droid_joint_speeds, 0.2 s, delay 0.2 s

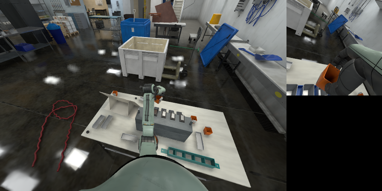R joints -12 29 98 -28 -88 31, 744 49 357, 15 -7 -99, 87 -47 16, 50, tips 20 20 149, 31 89 150, 8 89 150, -13 52 67. Torso joints 772. Base. Head 15 45. Camera 109 21 995, 68 18 -71, 26 -97 0

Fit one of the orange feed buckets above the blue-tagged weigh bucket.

[-0.10, 0.42, -0.91, -0.41, -0.19, 0.99, 0.70, 0.000, 0.000, 0.000, 0.000, 0.000, 0.000, 0.000, 0.000, 0.000, 0.000, 0.000, 0.000, 0.000, 0.000, 0.000, 0.00, 0.00, 0.00]
